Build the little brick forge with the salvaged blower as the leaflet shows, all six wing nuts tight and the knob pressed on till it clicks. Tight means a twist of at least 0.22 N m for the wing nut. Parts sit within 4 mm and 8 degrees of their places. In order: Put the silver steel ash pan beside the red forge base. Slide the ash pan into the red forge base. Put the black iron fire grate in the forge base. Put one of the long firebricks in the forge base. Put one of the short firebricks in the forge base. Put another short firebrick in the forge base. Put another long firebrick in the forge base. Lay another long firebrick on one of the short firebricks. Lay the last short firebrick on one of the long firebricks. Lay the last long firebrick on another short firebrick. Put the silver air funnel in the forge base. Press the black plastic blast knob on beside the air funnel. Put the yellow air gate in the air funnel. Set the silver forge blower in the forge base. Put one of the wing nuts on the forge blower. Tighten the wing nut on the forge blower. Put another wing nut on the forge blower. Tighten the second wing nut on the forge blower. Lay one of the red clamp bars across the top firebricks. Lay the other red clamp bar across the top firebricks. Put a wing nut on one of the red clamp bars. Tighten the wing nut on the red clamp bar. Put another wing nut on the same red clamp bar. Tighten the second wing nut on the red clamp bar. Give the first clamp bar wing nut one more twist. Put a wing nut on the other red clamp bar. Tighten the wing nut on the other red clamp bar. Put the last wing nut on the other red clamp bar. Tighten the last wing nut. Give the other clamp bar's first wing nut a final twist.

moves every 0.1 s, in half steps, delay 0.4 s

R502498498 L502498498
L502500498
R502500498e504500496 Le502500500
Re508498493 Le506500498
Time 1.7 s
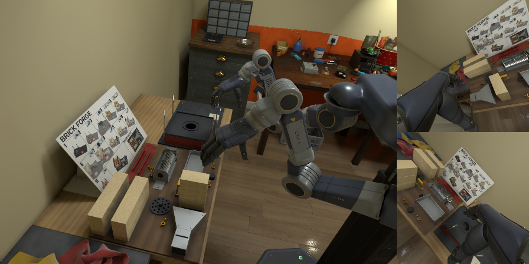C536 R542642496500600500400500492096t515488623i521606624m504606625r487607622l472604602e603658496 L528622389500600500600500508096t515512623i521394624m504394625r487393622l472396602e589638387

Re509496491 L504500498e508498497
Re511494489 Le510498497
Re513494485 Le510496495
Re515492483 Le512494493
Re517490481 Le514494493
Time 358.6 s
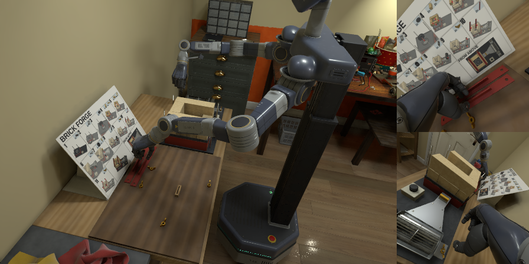C536 R491675590506600499479500402029t515517624i515577626m506544574r490541566l479539560e567620621 L456693462499600500598501479013t515467624i524440625m506439626r490460566l479461560e544618413

L502500502502500506500
hold
L502498502
L504500500
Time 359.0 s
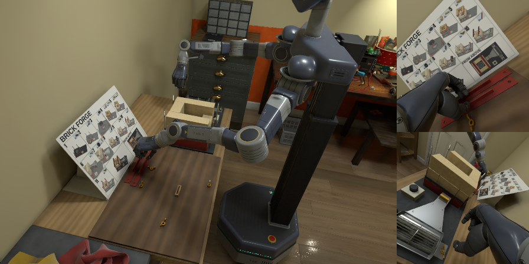C536 R492675590506600499479500402029t515517624i515577626m506544574r490541566l479539560e567620621 L457693462481598505596519480013t515467624i524440625m506440625r490460566l479461560e552625409

L504514500498502500500
L502530500
L502534502
L502528500
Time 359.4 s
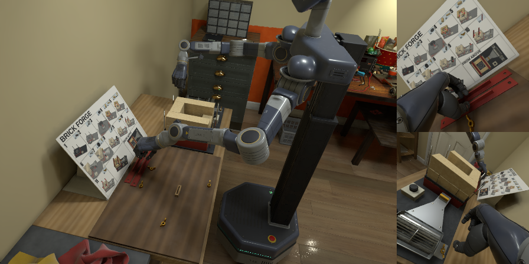C536 R491675590506600499479500402029t515517624i515577626m506544574r490541566l479539560e567620621 L457693462480598505596521480013t515467624i524440625m506440625r490460566l479461560e553626409

L502514500
hold
hold
L504498500
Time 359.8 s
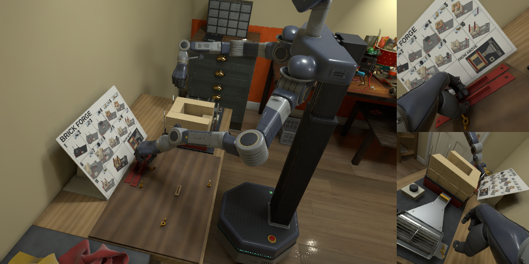C536 R491675590506600499479500402029t515517624i515577626m506544574r490541566l479539560e567620621 L457699462480598504596520479013t515467624i524440625m506440625r490460566l479461560e553630410

Lt500497500i500503500m500503500
Lt500496500i500504500m500504500
hold
Lt500497500i500504500m500504500
Lt500497500i500501500m500504500
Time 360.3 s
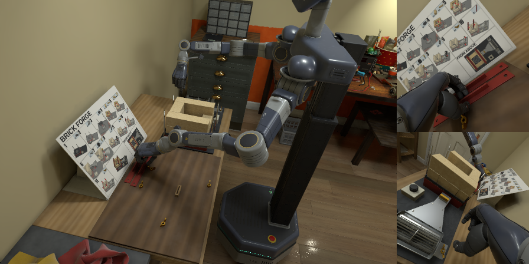C536 R492675590506600499479500402029t515517624i515577626m506544574r490541566l479539560e567620621 L457700462480598504596521479013t515467624i524440625m506440625r490460566l479461560e554631411

Lt500497500i500499500m500499500
Lt500497500
Lt500501500i500501500m500501500
Lt501494498i499504499m500505499r500500499l500500499
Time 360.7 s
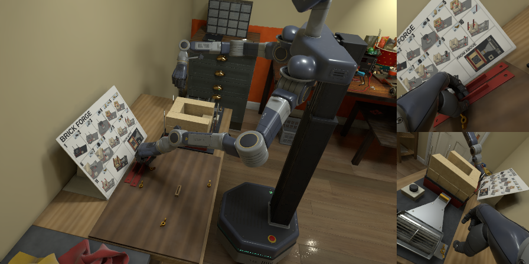C536 R491675590506600499479500402029t515517624i515577626m506544574r490541566l479539560e567620621 L457700462480598504596521479004t515463624i524444625m506444625r490460566l479461560e554631411

Lt501488496i498507498m500508497r500500497l500500497
Lt502485494i498508497m499509496l501500497
Lr500500497
Lt502486494r500500497l501499497
hold
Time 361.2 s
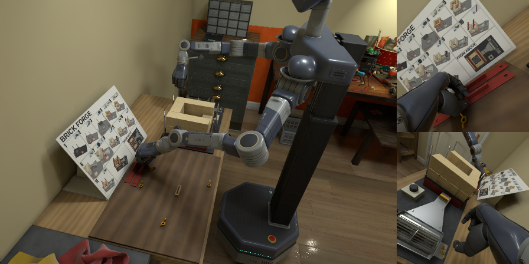C536 R491675590506600499479500402029t515517624i515577626m506544574r490541566l479539560e567620621 L457700462480598504596521479001t515461624i524444625m506445625r490460566l479461559e554631411

Lt501486495m500508496r500500497
Lr500500497l500500498
hold
Lr500499497l500500498
L500496500
hold
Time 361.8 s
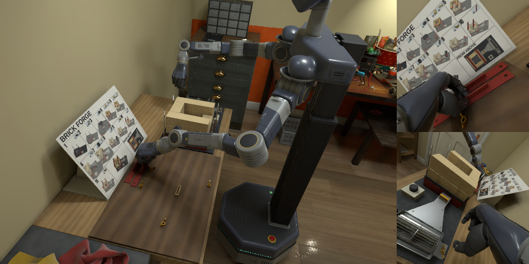C536 R491675590506600499479500402029t515517624i515577626m506544574r490541566l479539560e567620621 L457700462480598504596520479000t515460623i523445625m506446625r490460561l479460555e554631411

Lr499499499l500499499
hold
hold
L502464500r500498499l500499499e493474492
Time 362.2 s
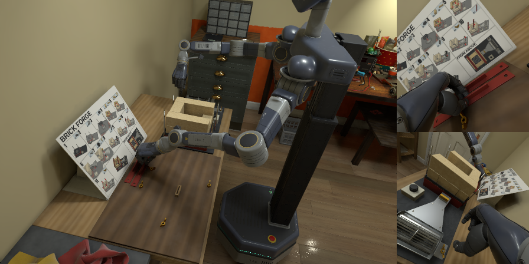C536 R491675590506600499479500402029t515517624i515577626m506544574r490541566l479539560e567620621 L457700462480598504596520479000t515460624i523445625m507446625r490459557l479460552e553631411

L502428502e491450485
L504402502e493436480
L504390502e493430482
L506386504500504500500e495424484
L511390509498508500500e499420486
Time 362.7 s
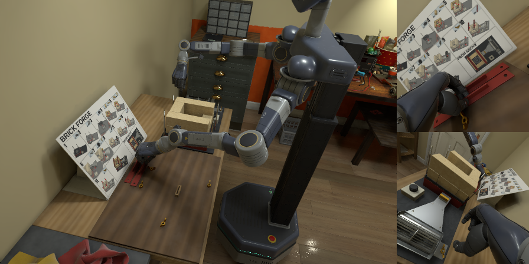C536 R491675590506600499479500402029t515517624i515577626m506544574r490541566l479539560e567620621 L457698462480598504596520479000t515460624i523445625m507446625r490458556l478459551e553629410

L519398517498518498500e501420490
Re496500496 L528408526498528498500e506432494
Re496496496 L534430530498532498500e510456493
Re496496496 L538456532498536498500e508480495
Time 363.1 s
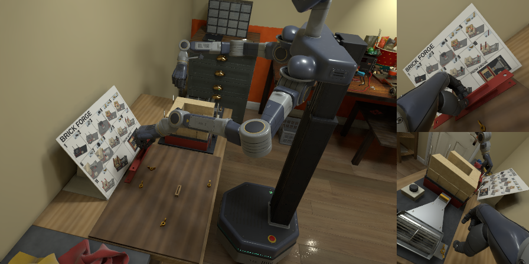C536 R491675590506600499479500402029t515517624i515577626m506544574r490541566l479539560e567620621 L457675462480598504595521478000t515460624i523445625m507446625r490457556l478458551e553614405

L538476534498538498500
L538488534498536498500
L538494534498536498500
L538496534496538498500
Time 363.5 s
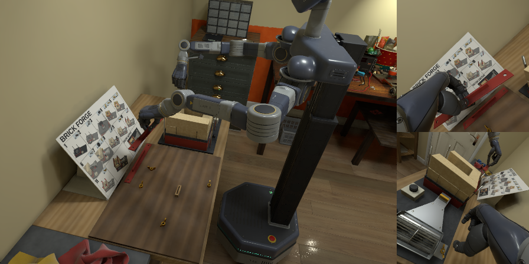C536 R491675590506600499479500402029t515517624i515577626m506544574r490541566l479539560e567620621 L462656467482598506590519461000t515460624i523445625m507446625r490457556l478458551e555600403

L538496534496538498500
L538496534498536496500e490518507
L538496534498536496500e485518511
L538496534498538498500e485516511
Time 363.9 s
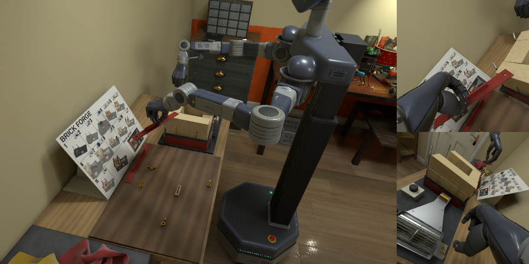C536 R491675590506600499479500402029t515517624i515577626m506544574r490541566l479539560e567620621 L470653475485599509576517437000t515460624i523445625m507446625r490457556l478458551e556602402

L538496534498538498500
L538494534496536498500
L538496534496536498500
L538496534498536498500
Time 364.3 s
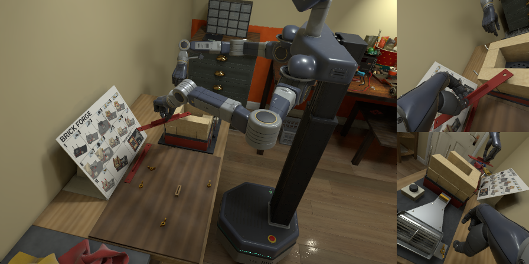C536 R491675590506600499479500402029t515517624i515577626m506544574r490541566l479539560e567620621 L479653482490599510555514418000t515460624i523445625m507446625r490457556l478458551e555606403

L538496534498536496500
L538494534496538496500e470496524
L538494536496538498500e470496526
L538496536498536498500e470500528
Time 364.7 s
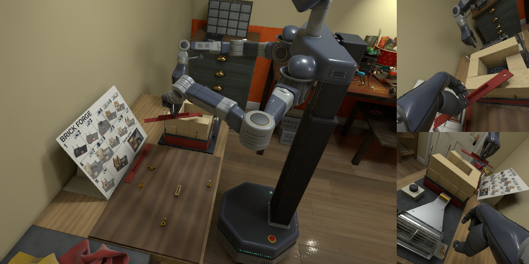C536 R491675590506600499479500402029t515517624i515577626m506544574r490541566l479539560e567620621 L487652490494599509530511405000t515460624i523445625m507446625r490457556l478458551e551609406

L538496534498536496500
L536496530496534498500
L521496519498520500500
L508498505
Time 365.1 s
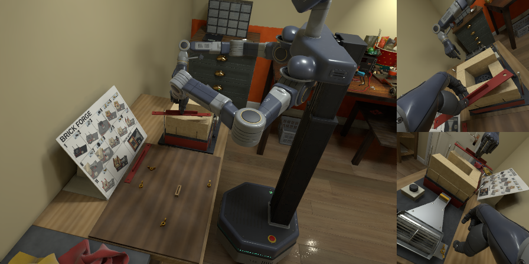C536 R491675590506600499479500402029t515517624i515577626m506544574r490541566l479539560e567620621 L495652497498600508502508400000t515460624i523445625m507446625r490457556l478458551e545610410

hold
hold
hold
hold
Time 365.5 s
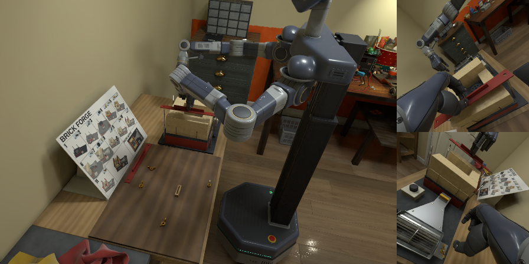C536 R491675590506600499479500402029t515517624i515577626m506544574r490541566l479539560e567620621 L501652503501600506479506402000t515460624i523445625m507446625r490457556l478458551e540610416

hold
L504498502
hold
L502498500
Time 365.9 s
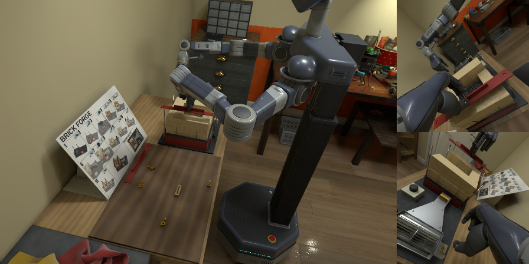C536 R491675590506600499479500402029t515517624i515577626m506544574r490541566l479539560e567620621 L502652503501600506479506402000t515460624i523445625m507446625r490457556l478458551e540610416

hold
hold
L504500500504502498500
L504504498506504498500
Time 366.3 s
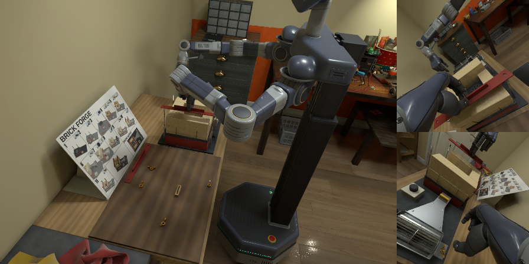C536 R491675590506600499479500402029t515517624i515577626m506544574r490541566l479539560e567620621 L502652503501600506479506402000t515460624i523445625m507446625r490457556l478458551e540610416

L502504498508506497500
L500504500508506497500
hold
hold
Lt500486494i499506498
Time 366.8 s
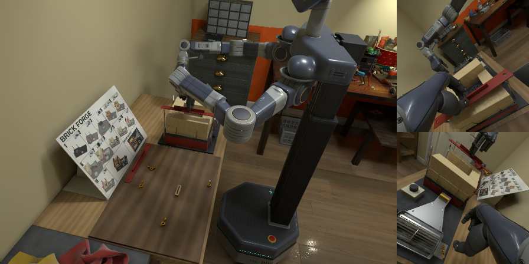C536 R491675590506600499479500402029t515517624i515577626m506544574r490541566l479539560e567620621 L502653503502600509478509403000t515460624i523445625m507446625r490457556l478458551e541612416

hold
hold
L502500498
L502504498
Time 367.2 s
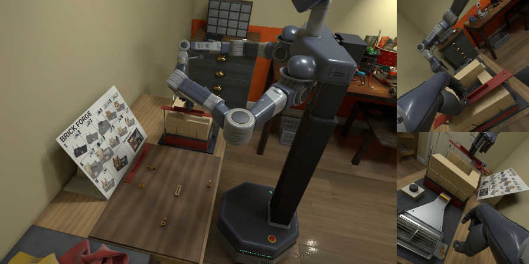C536 R491675590506600499479500402029t515517624i515577626m506544574r490541566l479539560e567620621 L502654504504599512475513404000t515460624i523445625m507446625r490457556l478458551e541614416

L504506498502500500500
L504504500
L504506500
L502508500e498500502
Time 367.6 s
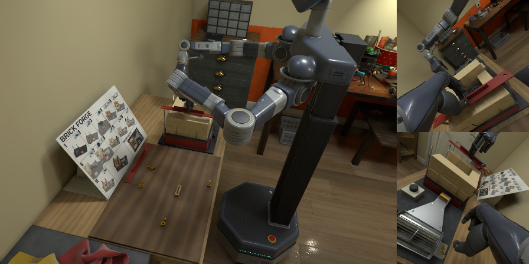C536 R491675590506600499479500402029t515517624i515577626m506544574r490541566l479539560e567620621 L502654503504599512475512404000t515460623i523445625m507446625r490457556l478458551e541614416

L502508500e498498502
L502508500
hold
hold
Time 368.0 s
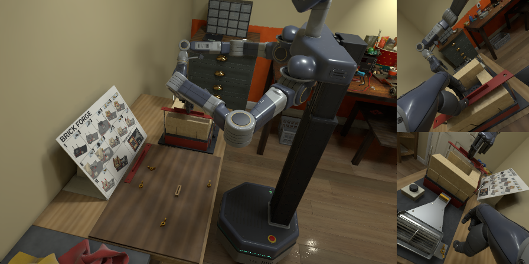C536 R491675590506600499479500402029t515517624i515577626m506544574r490541566l479539560e567620621 L502656503504599513475513404000t515460623i523445625m507446625r490457556l478458551e541616416

hold
L504502502
L502504504
L502504502
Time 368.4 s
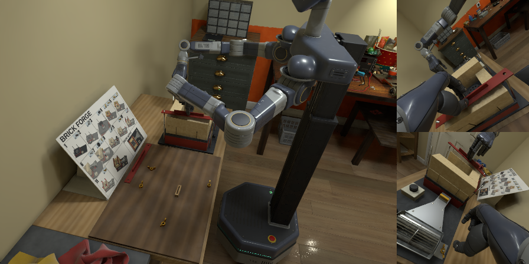C536 R491675590506600499479500402029t515517624i515577626m506544574r490541566l479539560e567620621 L502658503504599513475513404000t515460623i523445625m507446625r490457556l478458551e541616416

L500500500
L500496498
L502496496
hold
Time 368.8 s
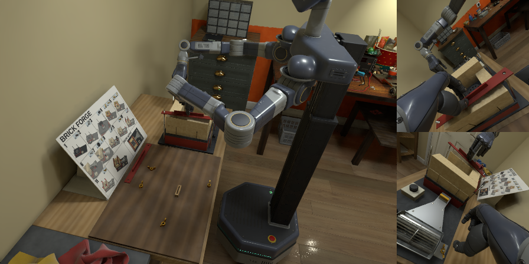C536 R491675590506600499479500402029t515517624i515577626m506544574r490541566l479539560e567620621 L502659504504599513475513404000t515460623i523445625m507446625r490457556l478458551e541617416

L504498498
hold
L506496498
L506496500
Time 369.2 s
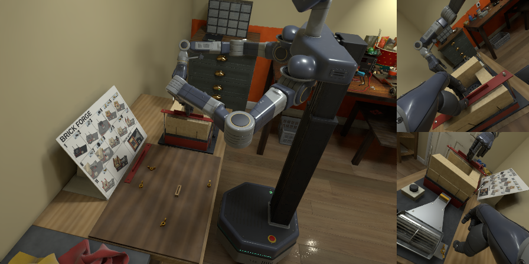C536 R492675590506600499479500402029t515517624i515577626m506544574r490541566l479539560e567620621 L501659503504599513475513404000t515460623i524445625m507446625r490457556l478458551e541617416

L504496502
L502498504
hold
L500498500
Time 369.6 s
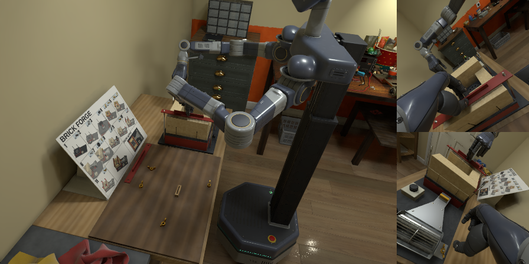C536 R491675590506600499479500402029t515517624i515577626m506544574r490541566l479539560e567620621 L502659503504599513475513404000t515460623i524445625m507446625r490457556l478458551e542617416

L500496498
L502496498
hold
hold
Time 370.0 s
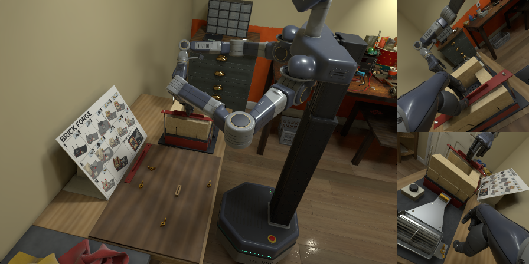C536 R491675590506600499479500402029t515517624i515577626m506544574r490541566l479539560e567620621 L502659504504599513475513404000t515460623i524445625m507446625r490457556l478458551e541617416

hold
L502504500498500500500
L502510500496500500500
hold
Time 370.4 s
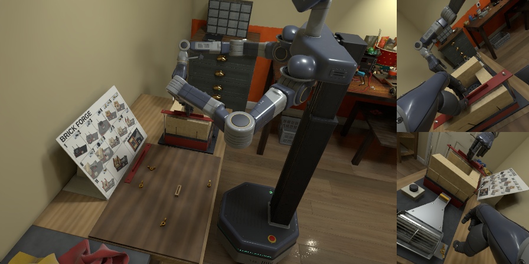C536 R491675590506600499479500402029t515517624i515577626m506544574r490541566l479539560e567620621 L502659503504599513475513404000t515460623i524445625m507446625r490457556l478458551e542617416

hold
Lt501486495i499506498m499508496
L504498498
L504500500t501490496i499504498m499506497
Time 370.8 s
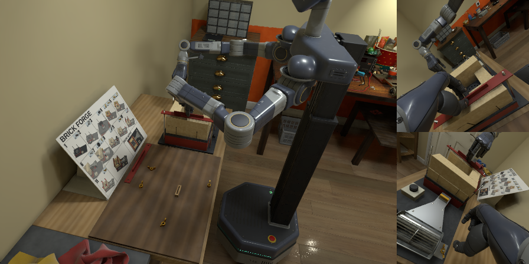C536 R491675590506600499479500402029t515517624i515577626m506544574r490541566l479539560e567620621 L502660503504599511475512404000t515460623i524445625m507446625r490457556l478458551e541617416

Lt500497499i500502499m500502499
Lt500501500i500499500m500499500
Lt500502500i500498500m501498500
L502498498t500503500i500496500m500497500
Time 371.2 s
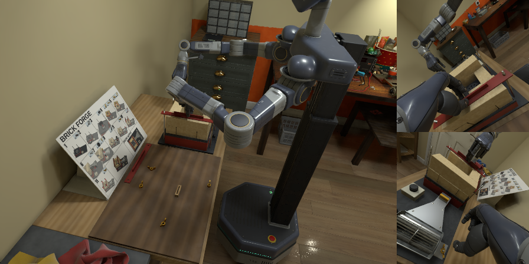C536 R491675590506600499479500402029t515517624i515577626m506544574r490541566l479539560e567620621 L502661503504599511475512404000t515460623i524445625m506446625r490457556l478458551e541617416

Lt500504500i500496500m500496500
Lt500502500
Lt500502500i500498500m500496500r500502503l501502502
Lt500502500r500503504l500501503
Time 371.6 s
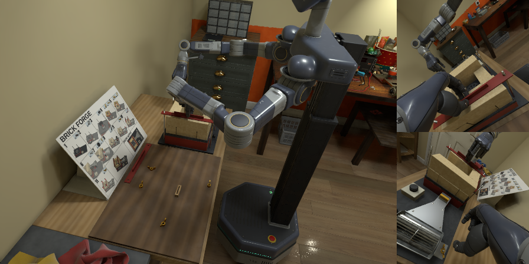C536 R491675590506600499479500402029t515517624i515577626m506544574r490541566l479539560e567620621 L502661503504599511475512404003t515462624i524443625m507444625r490457556l478458551e541617416

Li500499500r500502507l501502505
Lt500502500l500501503
Lr500501503l501502503
Lt501501500r500500502l501501503
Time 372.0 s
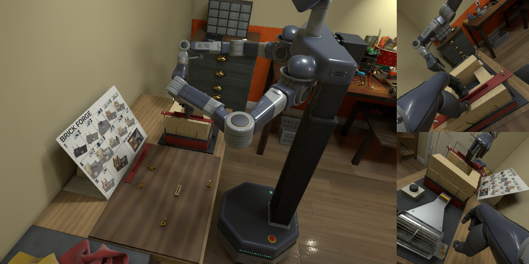C536 R491675590506600499479500402029t515517624i515577626m506544574r490541566l479539560e567620621 L502661503504599511475512404010t515465624i524440625m506440625r490458557l478459552e541617416

L502494500t501505501i500496500m500496500r500500502
L502468500r500500502l500500502e492478503
L500442498500498500500r500500502e490462501
L489448491498488500500l500500501e500472494
L477470482498476500500e507486489
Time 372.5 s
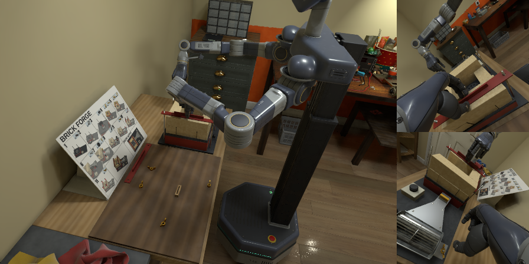C536 R491675590506600499479500402029t515517624i515577626m506544574r490541566l479539560e567620621 L502661503504599511475512404013t515467624i524439625m506439625r490460563l479461557e541617416

L468500476498470498500e511494487
L464524472498466498500e513504487
L462534470498464500500e515510487
L462536470498464500500e515508487
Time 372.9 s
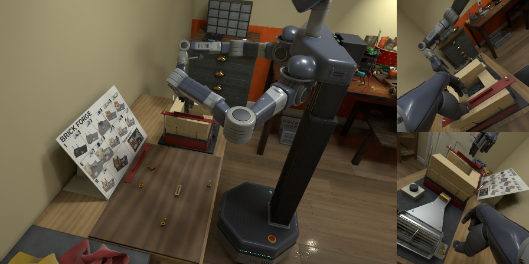C536 R492675590506600499479500402029t515517624i515577626m506544574r490541566l479539560e567620621 L500652502503599510479511403022t515472625i524435625m507435625r490460566l479461559e541612415

L462536472498464500500
L462534472498464500500
L462532472496464500500
L464534472496464498500
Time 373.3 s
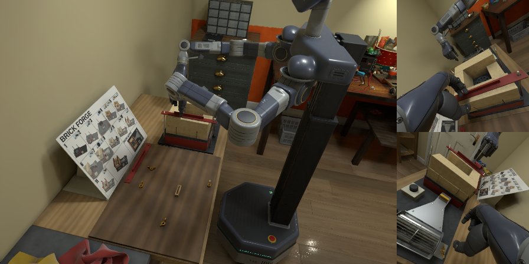C536 R491675590506600499479500402029t515517624i515577626m506544574r490541566l479539560e567620621 L492655496502600510504509401022t515472625i524435625m507435625r490460566l479461559e544612412

L464534472498464498500e502498498
L462534472498464500500e498494500
L462532470496464500500
L462532472498466500500
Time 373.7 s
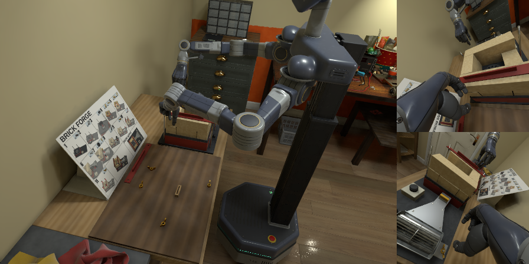C536 R492675590506600499479500402029t515517624i515577626m506544574r490541566l479539560e567620621 L483663490500600508531507405022t515472625i524435625m507435625r490460566l479461559e547613410

L462532472498466500500
L464534472496464500500
L462534472496464500500
L462532474498464500500e479490517
